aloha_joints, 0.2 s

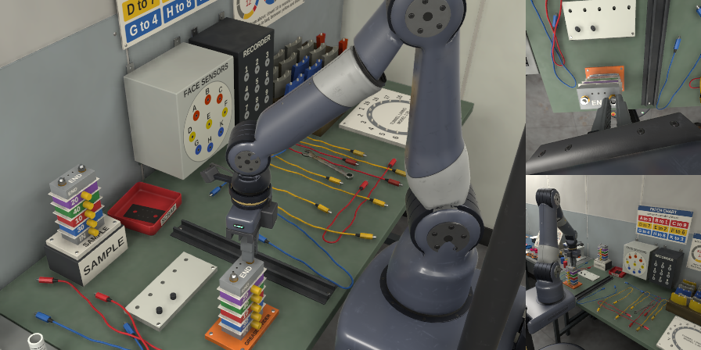R joints -26 19 113 -1 48 -168, 347 140 174, 1 -1 -100, 24 -97 1, 12. Torso joints 516. Base. Camera -93 826 943, 42 -69 -59, -85 -52 1
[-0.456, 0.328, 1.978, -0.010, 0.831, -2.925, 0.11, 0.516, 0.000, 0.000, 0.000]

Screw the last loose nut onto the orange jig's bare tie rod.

[-0.455, 0.338, 1.981, -0.010, 0.817, -2.926, 0.00, 0.516, 0.000, 0.000, 0.000]
